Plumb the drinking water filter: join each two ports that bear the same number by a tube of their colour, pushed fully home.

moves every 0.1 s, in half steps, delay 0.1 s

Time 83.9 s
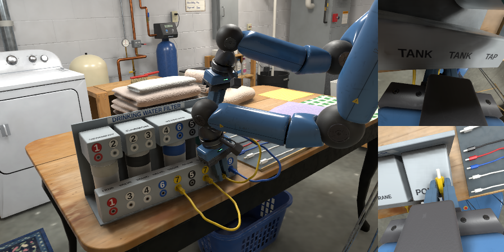C519 R516566487481593530585500552014e604530474 L519613458520595523581471550014e578558408

L484494521507500505500
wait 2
L483494522
hold
L488496516
L495498507504500502500
R503518501 L502498499502500499500
L506500494501500497500
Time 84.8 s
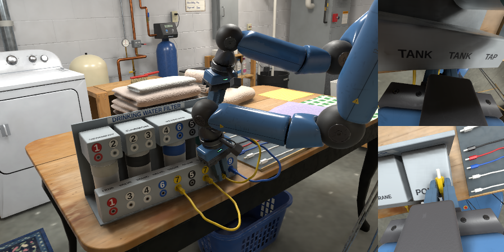C519 R516566487482594530585500552014e604530474 L519613458520595524582471550014e578558408

L508500493
hold
hold
R502502503 L503502498499502498510
R502490503 L503502501499502498508
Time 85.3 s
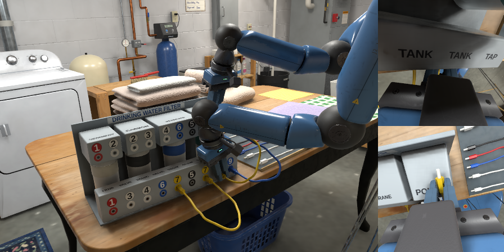C519 R516566487482594529585500552014e604530474 L519613458520595524582470550014e579558408

R501486502 L501502502
hold
hold
R502500499 L502496499
R507498489 L500486493
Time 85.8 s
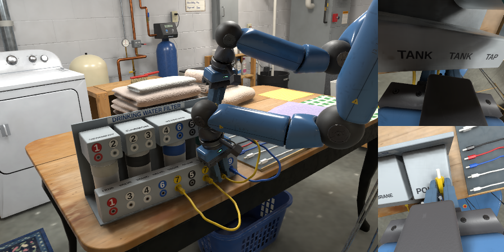C519 R516565487483594529585499552014e604529473 L519613458520595524582470549022e578558408

R515494475 L496472486501498502500
R524490458 L482444481505496509500
R532492447498502504500 L466420481511496515500
R529506451490502510500 L448400482517494522500
R521520460482500517500 L435390484522492529500
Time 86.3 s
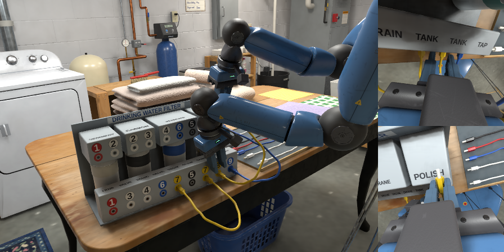C519 R521563479481594529586501552014e607533470 L515602454514595528582473550022e579558406

R513530471478498522500 L429386490523492531500
R510536481476498523500 L426388496520494530500
R505534485478498522500 L422400513508496530500
R503526489483498519500 L421416532493498527500
R502516492488500511500 L432446551483500514500
